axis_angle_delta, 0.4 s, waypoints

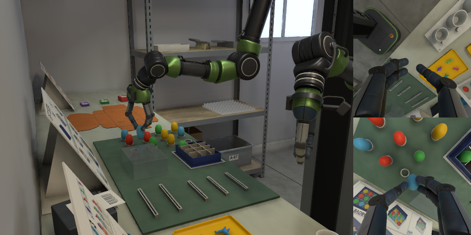R 584 -293 917, 1 0 -100, -70 71 -1, 15, tips 0 -16 146, 12 15 147, -12 17 147. L 379 290 981, 0 0 -100, 77 64 0, 16, tips 0 17 146, 12 -16 146, -12 -16 146. Base. Camera 905 803 1266, -38 -88 -27, -92 40 -2

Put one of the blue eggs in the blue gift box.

right position: -9.6 8.2 0.6; rotation: 0.29 0.93 -0.25 0.3; gripper: 0.1; thumb: 0.0 1.0 -0.4; index: 0.0 -0.6 -0.2; middle: 0.0 -0.9 -0.3
left position: 0.0 0.1 0.0; rotation: 0.41 0.10 -0.91 0.7; gripper: 1.5; thumb: 0.0 0.0 0.0; index: 0.0 0.0 0.0; middle: 0.0 0.0 0.0
base: 0.0 0.0 0.0
